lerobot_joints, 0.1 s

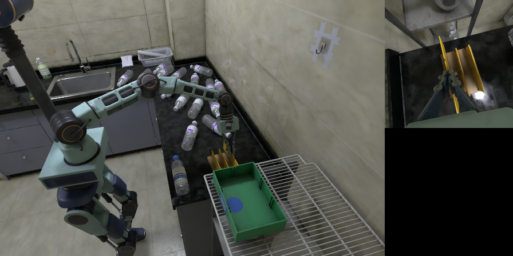R joints -30 80 -54 50 32 65 84, 699 6 99, 4 -41 -91, -100 -9 0, 2. Torso joints 434. Base. Camera 425 -744 941, 9 76 -65, 98 -17 -6
{"j1.pos": -30.4, "j2.pos": 79.7, "j3.pos": -53.9, "j4.pos": 50.5, "j5.pos": 31.6, "j6.pos": 65.5, "j7.pos": 83.7, "grip.pos": 1, "t1.pos": 434.1, "forward.pos": 0.0, "left.pos": 0.0, "turn_left.pos": 0.0}

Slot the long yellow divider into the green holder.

{"j1.pos": -31.6, "j2.pos": 75.1, "j3.pos": -56.5, "j4.pos": 54.1, "j5.pos": 32.0, "j6.pos": 67.5, "j7.pos": 80.3, "grip.pos": 0, "t1.pos": 434.7, "forward.pos": 0.0, "left.pos": 0.0, "turn_left.pos": 0.0}
